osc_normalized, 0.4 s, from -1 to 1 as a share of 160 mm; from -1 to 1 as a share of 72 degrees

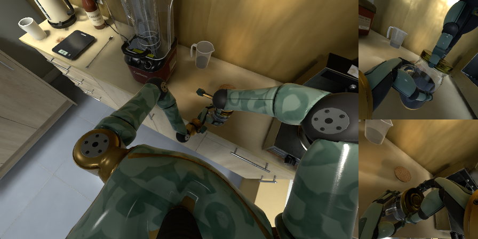R 424 -11 126, 0 -1 -100, 93 -38 0, 69, tips 8 -1 104, 20 80 106, 5 82 105. L 420 -10 59, 50 -82 -28, -85 -52 1, 65, tips 12 -2 104, 17 -79 105, 3 -79 105. Camera 110 29 609, 34 19 -92, 47 -88 0

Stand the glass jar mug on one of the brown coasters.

[-0.006, -0.001, 0.137, 0.000, 0.000, 0.000, -1.00, 0.019, -0.048, -0.007, -0.008, 0.048, -0.013, -0.004, 0.037, 0.000, 0.006, 0.004, 0.044, 0.000, 0.000, 0.000, -0.23, 0.009, -0.001, 0.000, 0.000, 0.000, 0.000, 0.000, 0.000, 0.000]
